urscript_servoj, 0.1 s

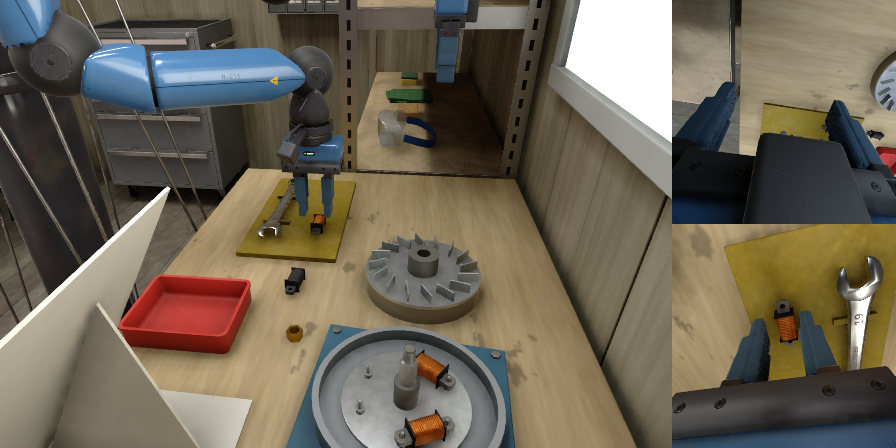R joints -29 4 84 0 -88 -61, 411 -31 61, 0 -1 -100, -100 0 0, 32. L joints -5 33 77 0 -109 5, 617 165 254, 0 0 -100, 0 -100 0, 94. Torso joints 830. Base. Camera 562 -695 424, -15 85 -50, 99 16 -2
servoj([-0.5130, 0.0711, 1.4581, -0.0068, -1.5285, -1.0564]) # right
rq_move(168) # right
servoj([-0.0943, 0.5689, 1.3366, -0.0007, -1.9053, 0.0941]) # left
rq_move(0) # left
set_torso([0.830])
set_base([0.000, 0.000, 0.0000])

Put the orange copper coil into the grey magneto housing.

servoj([-0.5431, 0.0940, 1.4310, -0.0020, -1.5246, -1.0316]) # right
set_base([0.000, 0.000, 0.0001])
